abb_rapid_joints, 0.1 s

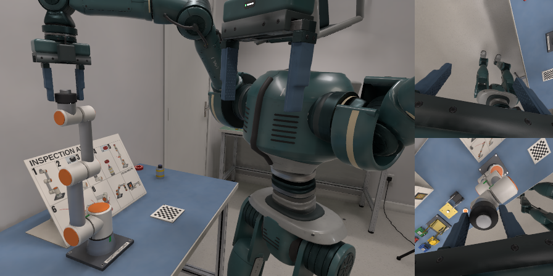R joints 139 -19 139 66 -142 -89 55, 535 -258 1281, 0 0 -100, -99 -16 0, 53. L joints 147 45 -110 105 -47 101 -122, 350 193 1322, 0 0 -100, 0 -100 0, 110. Torso joints 491. Base. Camera 593 444 1348, -54 -81 -25, -84 55 4
T_ROB_R: MoveAbsJ [138.6,-19.3,138.9,65.8,-141.7,-88.9,55.3], vmax, fine, tool0;
T_ROB_R: g_MoveTo 52.7;
T_ROB_L: MoveAbsJ [146.7,44.6,-109.8,105.4,-46.8,101.2,-121.8], vmax, fine, tool0;
T_ROB_L: g_MoveTo 110.0;
Set_torso [490.6];
Set_base [0.0,0.0,0.0];

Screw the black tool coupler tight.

T_ROB_R: MoveAbsJ [139.1,-18.8,140.0,66.0,-142.6,-88.4,27.2], vmax, fine, tool0;
T_ROB_L: MoveAbsJ [146.7,44.6,-109.8,105.5,-46.8,101.1,-121.8], vmax, fine, tool0;
